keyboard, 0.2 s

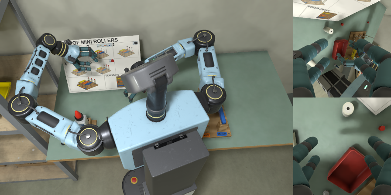R -77 1016 686, -15 97 17, 74 -1 68, 79, tips 19 -46 130, 19 49 131, -19 49 131, -19 -49 131. L -284 881 776, 71 70 12, 66 -71 24, 44, tips 19 30 131, 19 -30 131, -19 -30 131, -19 30 131. Base. Camera 1992, -2 84 54, 100 2 0

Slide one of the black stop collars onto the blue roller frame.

R> d33 f6 w40 k1 q4 l2 x24 thumb 0 11 -12 index 0 -9 -11 middle 0 -8 -11 ring 0 9 -11
